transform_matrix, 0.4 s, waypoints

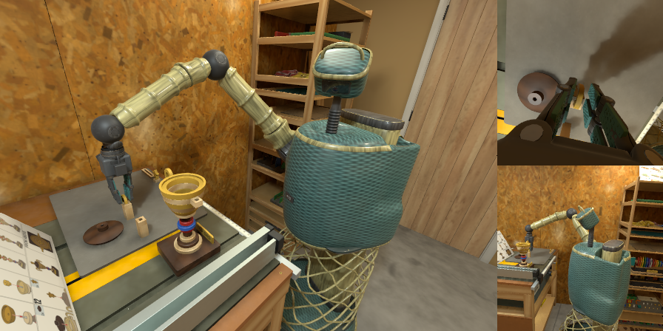R 811 -100 973, 0 0 -100, -91 -41 0, 24. Base. Camera 658 668 1401, -34 -84 -41, -93 36 4
matrix: 0.414 -0.910 0.003 0.811 -0.910 -0.414 -0.001 -0.100 0.002 -0.002 -1.000 0.973; gripper: 0.024
base: 0.000 0.000 0.000

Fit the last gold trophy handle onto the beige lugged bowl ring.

matrix: 0.413 -0.911 0.004 0.810 -0.911 -0.413 0.000 -0.099 0.002 -0.003 -1.000 0.972; gripper: 0.000
